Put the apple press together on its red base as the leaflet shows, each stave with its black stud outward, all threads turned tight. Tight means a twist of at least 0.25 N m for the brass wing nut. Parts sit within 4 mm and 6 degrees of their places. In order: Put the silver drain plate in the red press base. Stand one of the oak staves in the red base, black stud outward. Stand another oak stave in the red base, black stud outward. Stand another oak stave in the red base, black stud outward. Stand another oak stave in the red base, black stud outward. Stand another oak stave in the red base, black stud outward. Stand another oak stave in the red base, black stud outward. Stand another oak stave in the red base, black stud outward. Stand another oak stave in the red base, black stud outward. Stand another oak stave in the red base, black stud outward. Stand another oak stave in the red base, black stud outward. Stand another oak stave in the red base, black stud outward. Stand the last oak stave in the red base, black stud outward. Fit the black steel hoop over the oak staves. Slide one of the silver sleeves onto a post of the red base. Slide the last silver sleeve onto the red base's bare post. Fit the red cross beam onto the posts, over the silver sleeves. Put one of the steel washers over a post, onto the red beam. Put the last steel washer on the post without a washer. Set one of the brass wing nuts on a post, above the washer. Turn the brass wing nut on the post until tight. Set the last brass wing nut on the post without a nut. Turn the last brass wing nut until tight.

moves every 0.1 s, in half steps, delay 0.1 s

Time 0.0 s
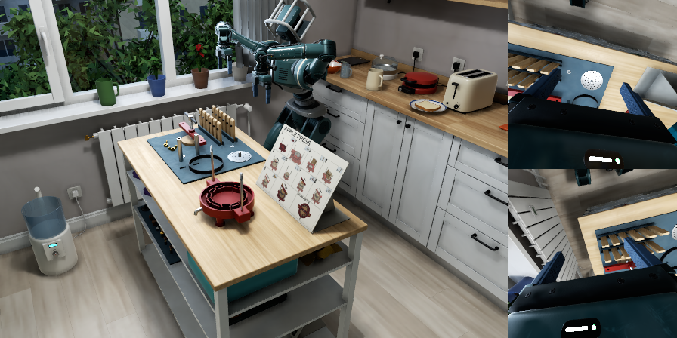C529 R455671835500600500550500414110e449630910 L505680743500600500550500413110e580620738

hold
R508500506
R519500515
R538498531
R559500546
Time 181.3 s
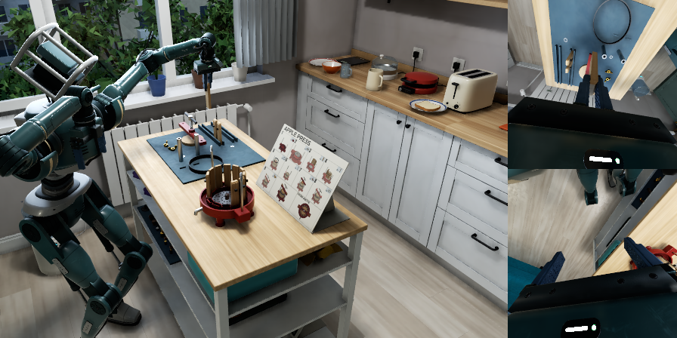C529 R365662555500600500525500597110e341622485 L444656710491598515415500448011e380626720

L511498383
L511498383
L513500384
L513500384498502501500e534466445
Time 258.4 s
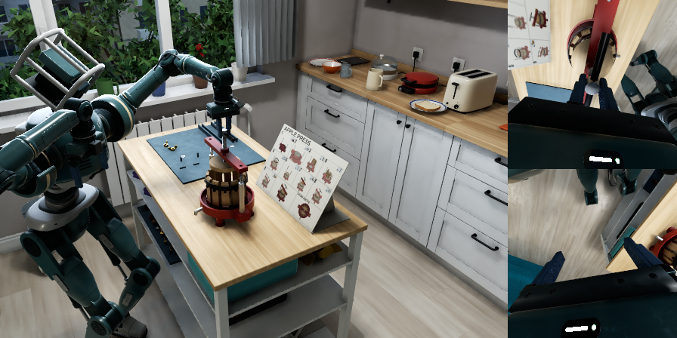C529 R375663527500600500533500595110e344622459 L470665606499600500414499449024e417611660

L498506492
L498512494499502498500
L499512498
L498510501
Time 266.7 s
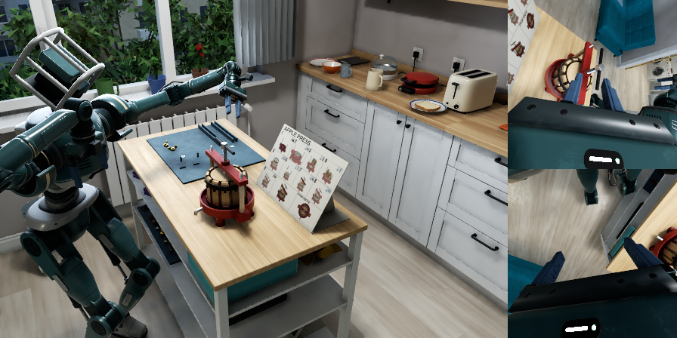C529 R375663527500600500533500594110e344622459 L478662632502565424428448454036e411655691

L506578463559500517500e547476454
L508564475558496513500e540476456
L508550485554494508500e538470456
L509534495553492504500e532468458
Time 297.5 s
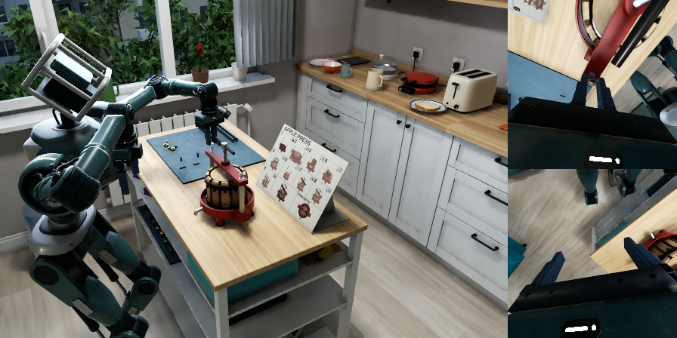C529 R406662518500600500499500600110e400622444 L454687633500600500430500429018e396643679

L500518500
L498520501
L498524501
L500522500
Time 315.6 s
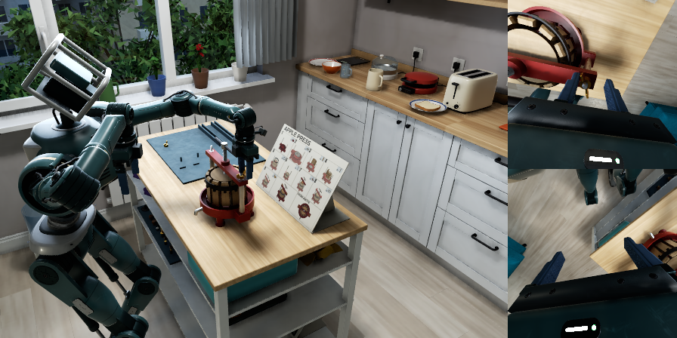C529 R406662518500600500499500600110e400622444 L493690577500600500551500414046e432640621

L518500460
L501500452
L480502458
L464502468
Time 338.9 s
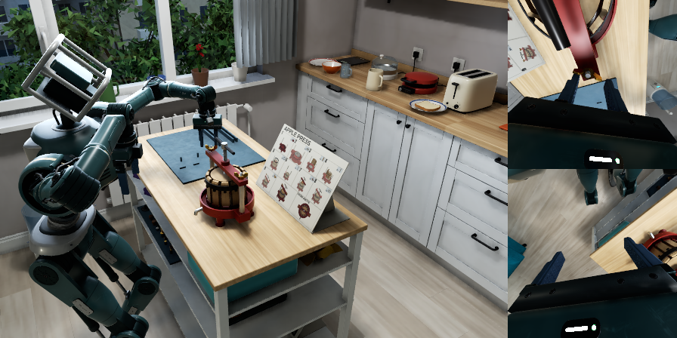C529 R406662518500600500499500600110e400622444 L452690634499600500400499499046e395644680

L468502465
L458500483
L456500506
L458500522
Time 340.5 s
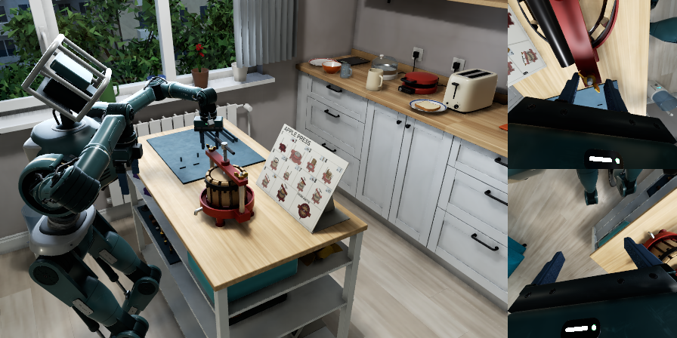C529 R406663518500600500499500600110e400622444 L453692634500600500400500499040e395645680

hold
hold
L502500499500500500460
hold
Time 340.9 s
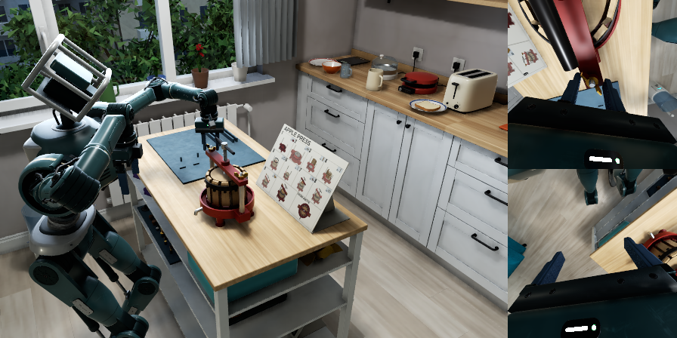C529 R406662518500600500499500600110e400622444 L454693634500600500400500499036e395645680

L500500500
hold
hold
hold
L500500500500534500500
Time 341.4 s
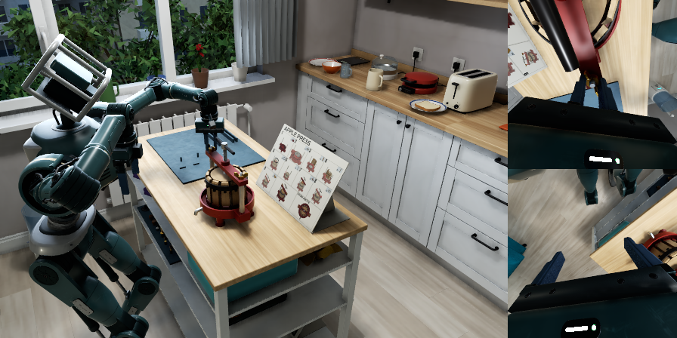C529 R406662518500600500499500600110e400622444 L454693634500600500400500499022e395645680

L500500500500570500500
L500500500500584500500
L500500500500584500500
L500500500500584500500
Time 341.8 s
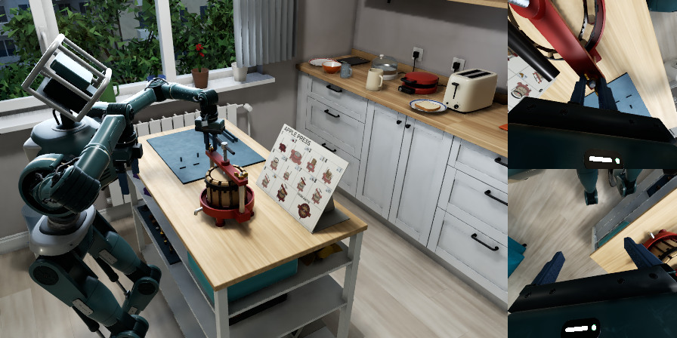C529 R406662518500600500499500600110e400622444 L454693634500600500411500545022e395646680

L500500500500578500500
L500500500500550500500e498494501
hold
L500500500500504500500
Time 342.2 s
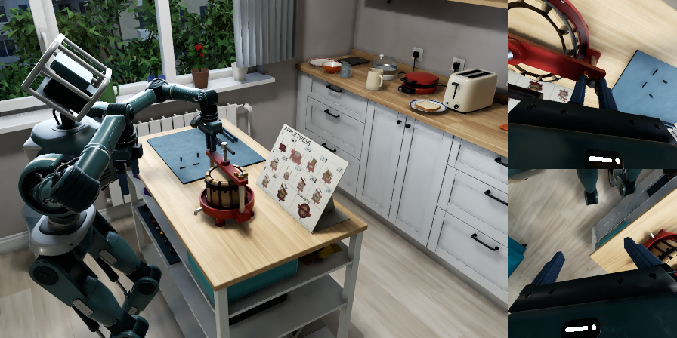C529 R406662518500600500499500600110e400622444 L454693634500600500439500579022e395646680

hold
L500500500500506500500
L500500500500530500500
L500500500500552500500
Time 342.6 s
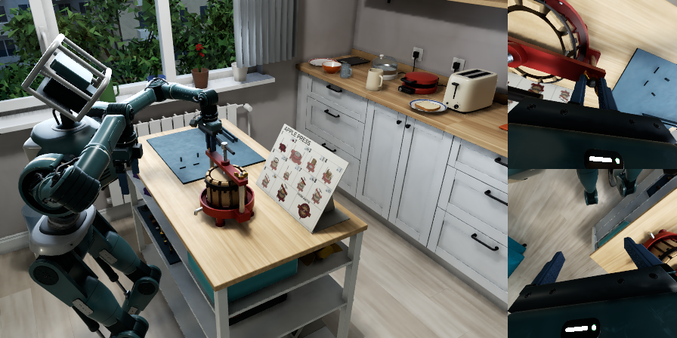C529 R406663518500600500499500600110e400622444 L454693634500600500442500581022e395646680

L500500500500542500500
hold
L500500500500506500500
hold
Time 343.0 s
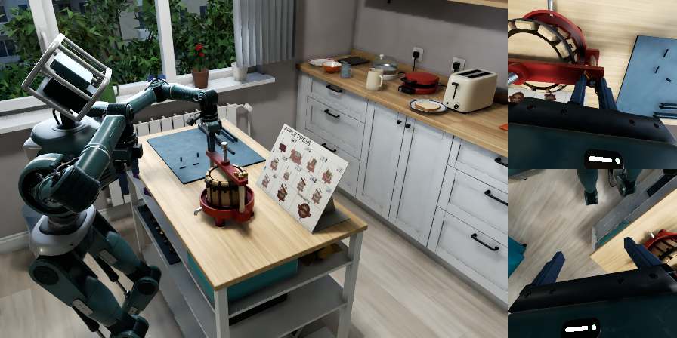C529 R406662518500600500499500600110e400622444 L454693634500600500461500592022e395646680

hold
L500500500500504500514
hold
hold
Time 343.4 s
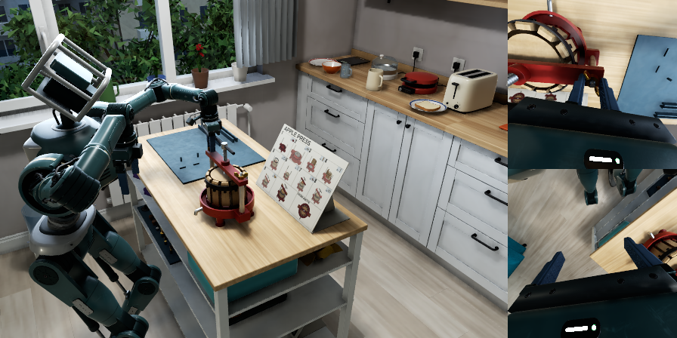C529 R406662518500600500499500600110e400622444 L454693634500600500462500593035e395646680

hold
hold
hold
L500484500
L499466502
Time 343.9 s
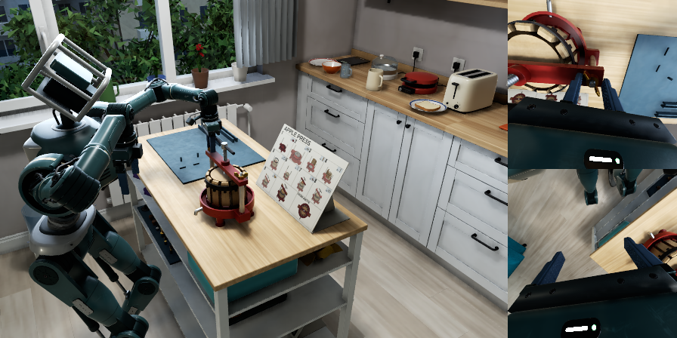C529 R406662518500600500499500600110e400622444 L454692634500600500463500593036e395646680

L493448512
L485440527
L471450554
L461464577
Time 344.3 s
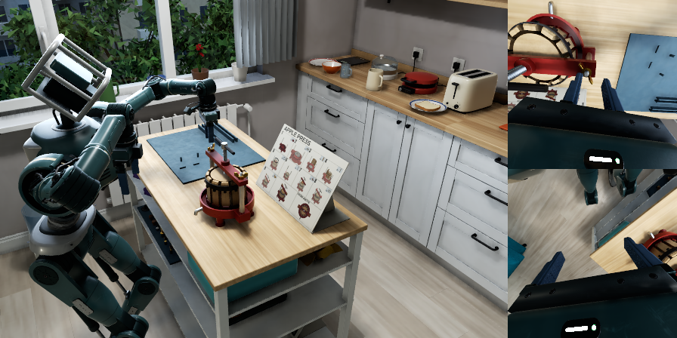C529 R406663518500600500499500600110e400622444 L450681640500600499463501593036e391644682

L454478590
L452484590502498499500
L455486583
L459488576
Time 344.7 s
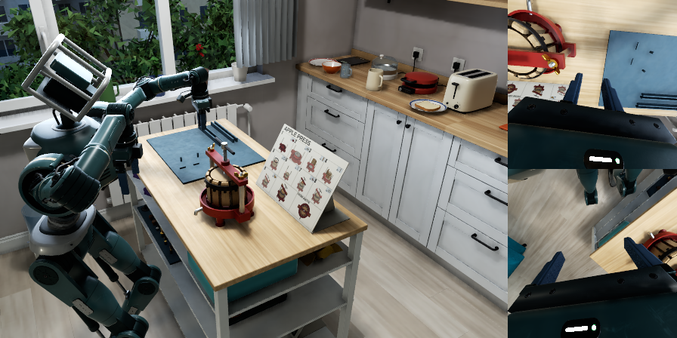C529 R406662518500600500499500600110e400622444 L440677658500600499462501593036e377648688

L472490556
L483494536
L492498517
L497500505
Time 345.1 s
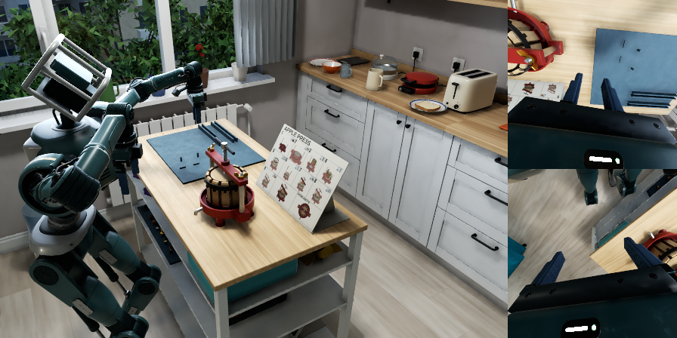C529 R406662518500600500499500600110e400622444 L436676667500600500462500593036e371650689

hold
hold
hold
hold
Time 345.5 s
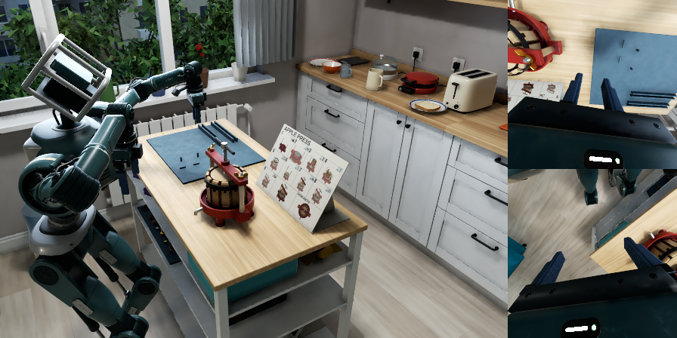C529 R406662518500600500499500600110e400622444 L436676667500600500462500593036e371650689

hold
hold
hold
hold
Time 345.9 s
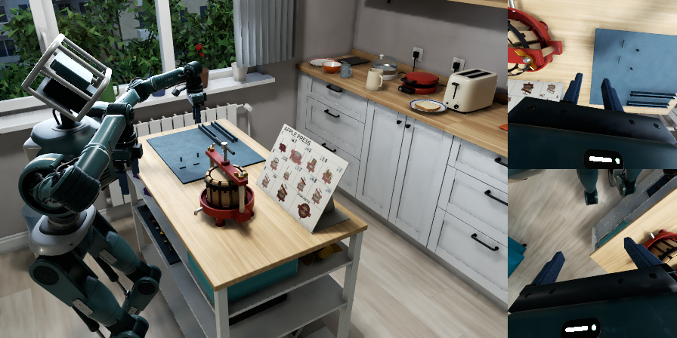C529 R406662518500600500499500600110e400622444 L436676667500600500462500593036e371650689

done
